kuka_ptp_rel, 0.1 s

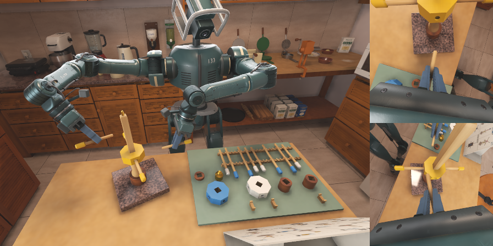R joints 122 60 -124 63 -41 89 -125, 508 -405 253, 6 55 -84, 82 45 35, 9. L joints 99 2 -96 79 -80 64 -9, 469 -143 168, 9 -37 -92, -99 -11 -6, 9. Torso joints 436. Base. Camera 1040 -141 655, -82 6 -56, 9 100 -3

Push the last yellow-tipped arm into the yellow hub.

R: PTP_REL {A1 -3.37, A2 -1.08, A3 0.60, A4 -2.04, A5 1.19, A6 -2.14, A7 -0.85}
R: GRIP(0.0)
L: PTP_REL {A1 0.21, A2 -1.30, A3 -0.02, A4 -0.45, A5 -1.07, A6 -1.61, A7 5.31}
L: GRIP(0.0)
